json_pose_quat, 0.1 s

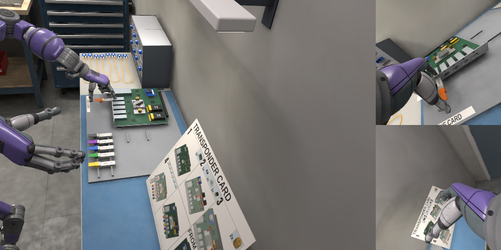R 421 -356 414, 86 43 -27, 35 -89 -30, 96, tips 15 -12 123, 21 106 124, 4 106 125, -13 107 122. L 507 316 49, 10 0 -99, -99 2 -10, 61, tips 15 5 125, 15 -99 126, 6 -43 74, -10 -40 66. Base. Camera 487 -845 815, 28 74 -61, 96 -27 11
{"right": {"position": [0.421, -0.356, 0.414], "rotation": [0.231, -0.793, -0.055, -0.560], "gripper": 0.096, "thumb": [0.015, -0.012, 0.123], "index": [0.021, 0.106, 0.124], "middle": [0.004, 0.106, 0.125], "ring": [-0.013, 0.107, 0.122]}, "left": {"position": [0.507, 0.316, 0.049], "rotation": [0.037, -0.699, 0.713, -0.037], "gripper": 0.061, "thumb": [0.015, 0.005, 0.125], "index": [0.015, -0.099, 0.126], "middle": [0.006, -0.043, 0.074], "ring": [-0.010, -0.040, 0.066]}, "base": [0.000, 0.000, 0.000]}

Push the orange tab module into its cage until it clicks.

{"left": {"position": [0.510, 0.316, 0.049], "rotation": [0.047, -0.695, 0.716, -0.046], "gripper": 0.049, "thumb": [0.015, -0.005, 0.125], "index": [0.015, -0.088, 0.126], "middle": [0.006, -0.043, 0.073]}}
